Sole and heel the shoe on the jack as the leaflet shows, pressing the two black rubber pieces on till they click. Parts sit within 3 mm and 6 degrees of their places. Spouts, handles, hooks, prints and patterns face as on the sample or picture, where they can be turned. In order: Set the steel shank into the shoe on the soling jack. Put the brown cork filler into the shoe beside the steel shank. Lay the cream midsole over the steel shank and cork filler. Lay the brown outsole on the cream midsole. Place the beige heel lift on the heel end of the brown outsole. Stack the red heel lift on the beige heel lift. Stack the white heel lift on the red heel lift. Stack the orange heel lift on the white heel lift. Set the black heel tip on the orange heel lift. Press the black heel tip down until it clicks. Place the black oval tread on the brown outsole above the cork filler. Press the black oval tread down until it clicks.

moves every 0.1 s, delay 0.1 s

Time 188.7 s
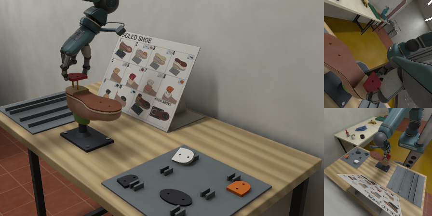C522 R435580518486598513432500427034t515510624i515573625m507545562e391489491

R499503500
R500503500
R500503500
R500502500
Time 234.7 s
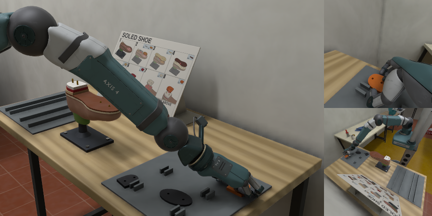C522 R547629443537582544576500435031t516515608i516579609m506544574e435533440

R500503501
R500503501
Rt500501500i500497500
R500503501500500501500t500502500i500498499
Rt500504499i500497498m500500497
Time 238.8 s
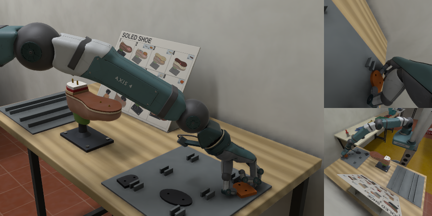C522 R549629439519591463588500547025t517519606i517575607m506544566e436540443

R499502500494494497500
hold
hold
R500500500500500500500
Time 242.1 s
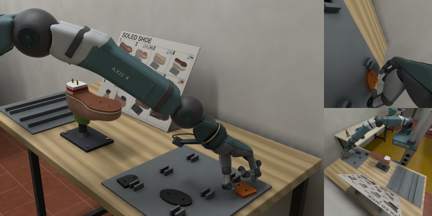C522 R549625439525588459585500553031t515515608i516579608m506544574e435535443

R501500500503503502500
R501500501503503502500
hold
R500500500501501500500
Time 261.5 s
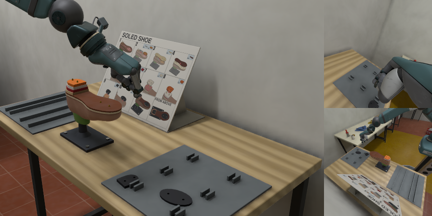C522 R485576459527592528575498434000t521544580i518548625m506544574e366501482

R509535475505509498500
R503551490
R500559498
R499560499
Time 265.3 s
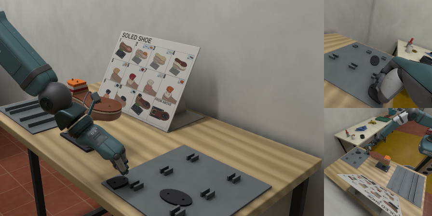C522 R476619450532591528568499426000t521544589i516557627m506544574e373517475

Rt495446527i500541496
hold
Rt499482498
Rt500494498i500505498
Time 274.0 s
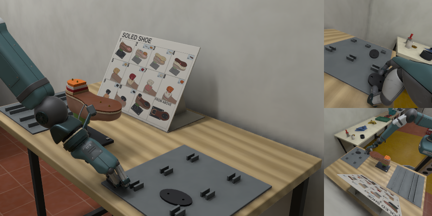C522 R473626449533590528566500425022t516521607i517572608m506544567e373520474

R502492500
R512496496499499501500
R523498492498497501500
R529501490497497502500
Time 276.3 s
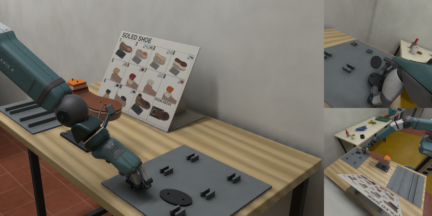C522 R485624445529592526570499428022t517521606i517572607m506544565e376531473

R500489500m500500502
R500487500
R500479500m500500502
R500463500
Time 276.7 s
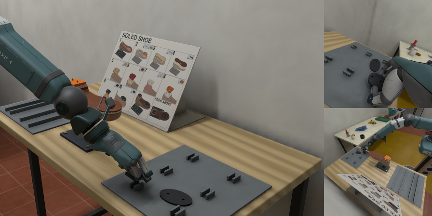C522 R485619445529592526570499428023t517520607i516572608m506544567e375527474

R500451500
R500443500
R500442501
R500443503
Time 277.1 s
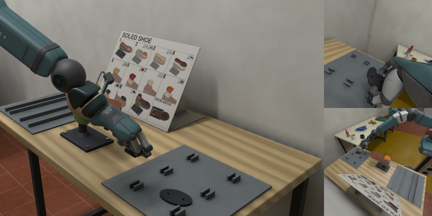C522 R485599445529592526569499428023t517520607i517572608m506544568e371514475

R500448508500499500500
R500462522500497500500
R500476537500495501500
R499489550500493501500
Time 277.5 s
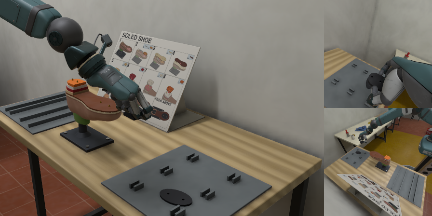C522 R485581450529592527571499430023t517520607i517572608m506544568e367504479

R497496557500492500500
R495500560500492500500
R494500560500492500500
R492500559500491500500
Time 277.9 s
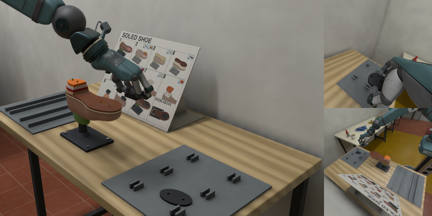C522 R483579473525592530579499438023t517520607i517572608m506544568e365497489

R490500558500491500500
R488500558500492501500
R486499557501492500500
R484500556500492500500
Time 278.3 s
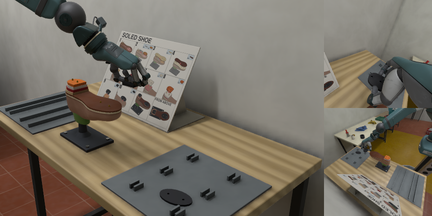C522 R479579496521592533586499448023t517520607i517572608m506544568e362492497

R483499555500491500500
R481500554500491501500
R479500553500492501500
R478500551501492500500
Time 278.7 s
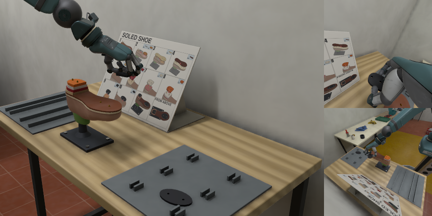C522 R471579518517592535591499459023t517520607i517572608m506544568e358487505

R477499550500492500500
R475499549500491500500
R473500548500491500500
R472500547500492500500
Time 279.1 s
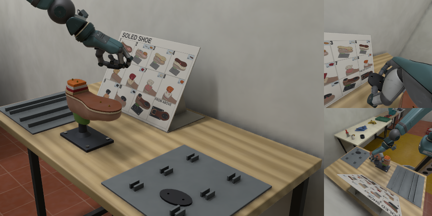C522 R462579537513592537596498470023t517520607i517572608m506544568e353483511

R471500545501492501500
R470499544500492501500
R469499543500491500500
R468499541500491500500
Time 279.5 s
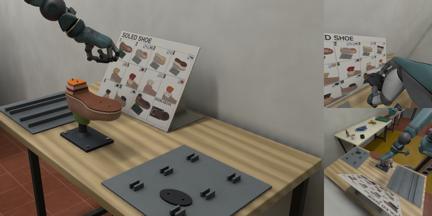C522 R450579555508592539598499482023t517520607i517572608m506544568e347480517

R466500540500492500500
R465500538500492500500
R464500537500492500500
R463500535500491501500
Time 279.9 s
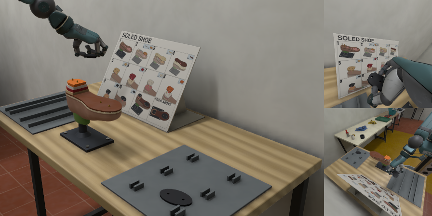C522 R436579570504592539600498494023t517520607i517572608m506544568e341476521

R463500534500492501500
R463499532500492500500
R465499529501492500500
R472499522500494500500
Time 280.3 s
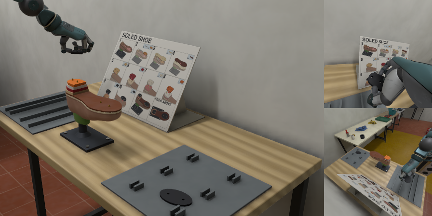C522 R421579583499592539600499506023t517520607i517572608m506544568e335474524

R480500515500496500500
R490500508
hold
R499500501500500501500
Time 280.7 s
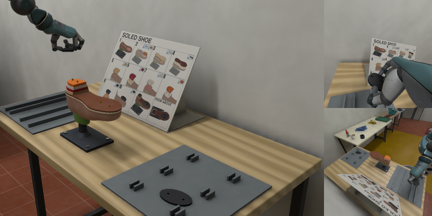C522 R414579588497592540599498511023t517520607i517572608m506544568e333473525

hold
hold
hold
B504500500
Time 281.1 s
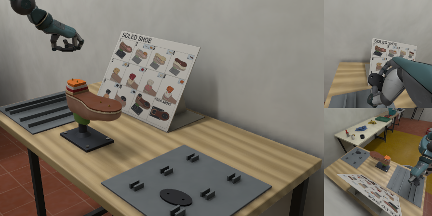C522 R414579588496592539599499511023t517520607i517572608m506544568e333473525

B510500500
B518500500
B526500500
B534500500
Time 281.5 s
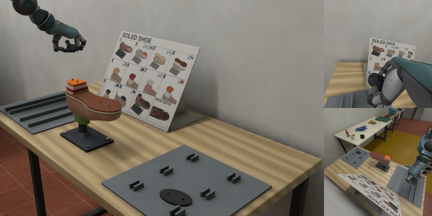C522 R418579584497592539599499511023t517520607i517572608m506544568e337473520

B541500499
B547500499
B553500499
B559500500
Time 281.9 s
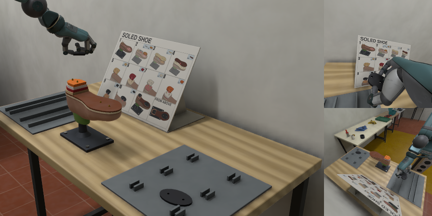C522 R431579570497592539599499510023t517520607i517572608m506544568e350473507

B564500500
B568500499
B571500499
B573500499
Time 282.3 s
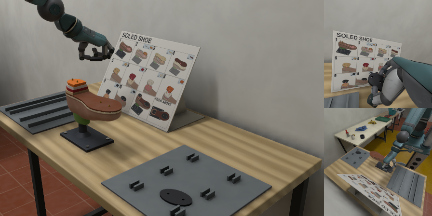C522 R451579550497592539599499510023t517520607i517572608m506544568e369473487

B575500500
B576500499
B577500499
B576500499
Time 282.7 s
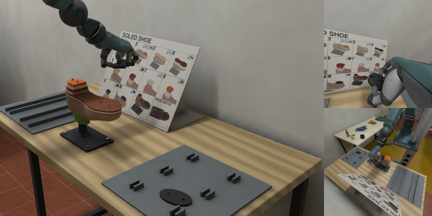C522 R472579527497592539599499510023t517520607i517572608m506544568e391473464

B575500500
B573500500
B570500500
B566500499
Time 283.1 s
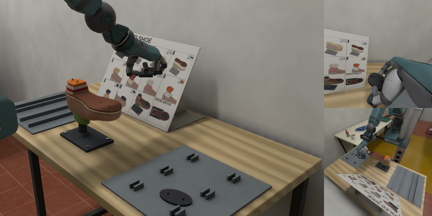C522 R493579506497592540599499510023t517520607i517572608m506544568e411473443

B561500499
B556500499
B550500500
B544500500
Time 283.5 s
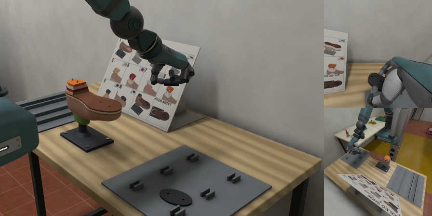C522 R509579488497592540600499510023t517520607i517572608m506544568e428473426

B537500500
B530500500
B523500500
B515500500
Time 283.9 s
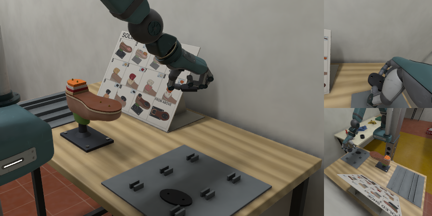C522 R518579479497592540600499510023t517520607i517572608m506544568e437473416

B507500500
B501500506
B500500520
R499500500 B500500539
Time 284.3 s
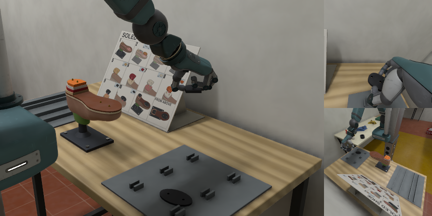C522 R518579480496592539599499512023t517520607i517572608m506544568e438473416

B500500555
R499500501 B500500565
B500500571
B500500572
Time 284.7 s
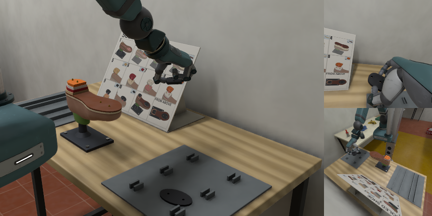C522 R502579501489592538596499529023t517520607i517572608m506544568e434473424

B500500569
B500500560
B500500547
B500500530
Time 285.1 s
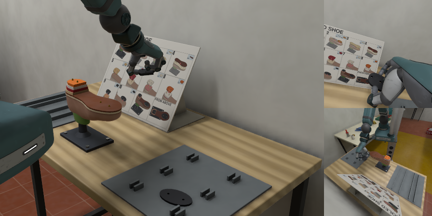C522 R483579519483592536589499545023t517520607i517572608m506544568e430473431

R501499499 B500500513
hold
hold
hold
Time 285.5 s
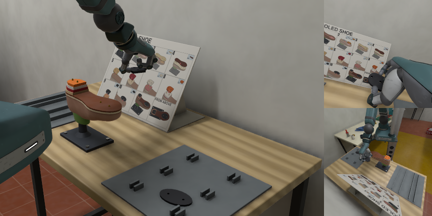C522 R481578521482592535588499547023t517520607i517572608m506544568e429473432

R500500500
hold
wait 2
R491500501500498500500
R480501502500496500500
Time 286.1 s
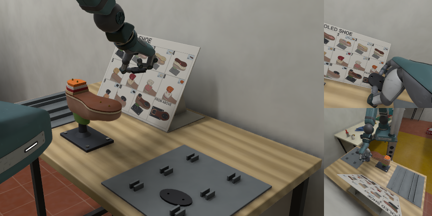C522 R481579521482592535588499547023t517520607i517572608m506544568e429473432

R464502504501493499500
R451502504501491499500
R444502503501490500500
R442503501500489500500
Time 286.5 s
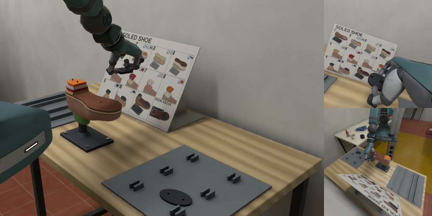C522 R465579522480592534583498556023t517520607i517572608m506544568e423470430

R442503499501489500500
R444503497501489500500t500502499i501496498
R451504495501490500500m500500499
R461506495500492500500t500503499m500500498
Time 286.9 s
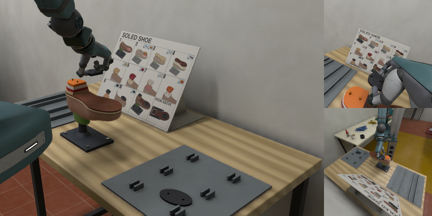C522 R443581521475592532574497567023t517520607i517572608m506544568e416468428

R476506497
R488505499500498500500t500502500i500497499
R496503500
Rm500500501
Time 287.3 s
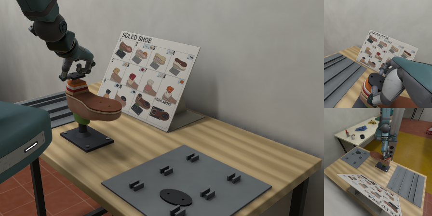C522 R435583519474592530570496572023t517520607i517572607m506544566e415468428

R499500501
Rt500502499m500500502
hold
R500500500500500500500
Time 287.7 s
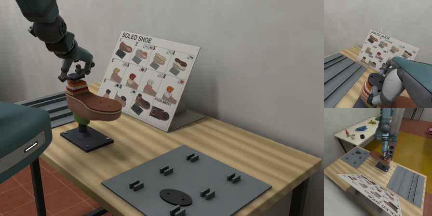C522 R435583520474592530570496572023t517520607i517572607m506544567e415468429

hold
R499501500499500500500
R499502500498499500500
R499503500498499500500
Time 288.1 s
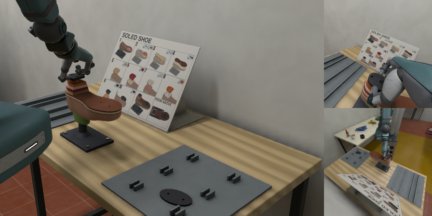C522 R434584520473592529569497572023t517520607i517572607m506544568e415468429

R500503500
R500504500
R500503500
R500502500
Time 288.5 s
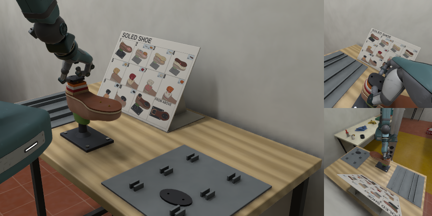C522 R434585520473592528569498572023t517520607i517572607m506544568e415469430

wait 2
Rt500501500i500498500
Ri500499500
Rt500499500i500501500
Rt499497500i500503500
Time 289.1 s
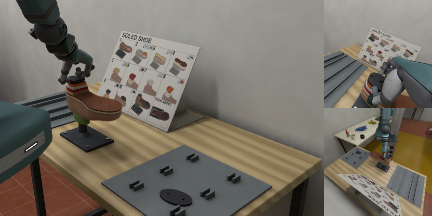C522 R434585520473592528569498572024t517520607i516573608m506544568e415469430

Rt498496500i500504499
hold
Rt500499500i499502500m500500502
Rm500499504
Rm500499505
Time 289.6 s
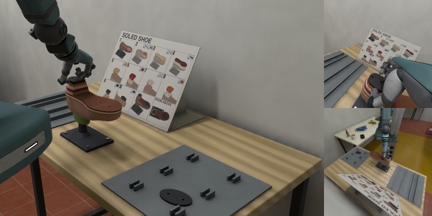C522 R434585520473592528569498572029t515516607i516577607m506544569e415469430

hold
Rm500500502
hold
Rm500500501
hold
R500499499
R500494499
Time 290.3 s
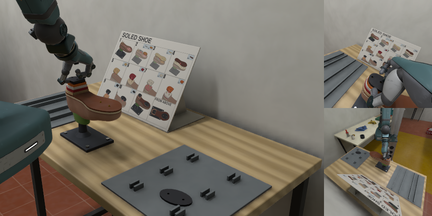C522 R434585520473592528569498572029t516516607i516577607m506543574e415469430

R501488499
R501481500
R501478499
R501479499500501500500
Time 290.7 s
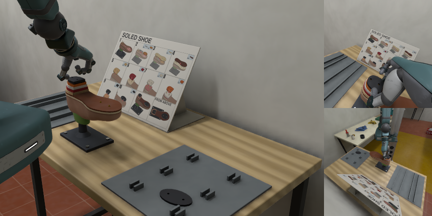C522 R435580519474592528569498572029t516516607i516577607m506543574e414467425

R501483500
R500490500
hold
R500500500500500500500
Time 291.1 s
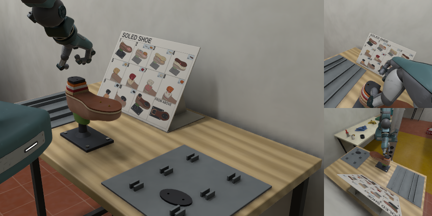C522 R435574519473592528569498572029t516516607i516577607m506543574e413465422

hold
hold
hold
Rt504502501i500503502m500500501
Rt528516503i500519507m499499515
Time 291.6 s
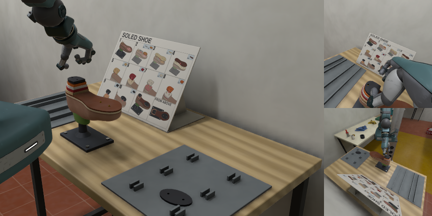C522 R435574519473592528570498572029t517517607i516578608m506543574e413465422

Rt547536497i503541505m498529545
Rt548555482i505555491m498581544
Rt525563469i509542486m499602515
Rt496556468i508521489m500578487
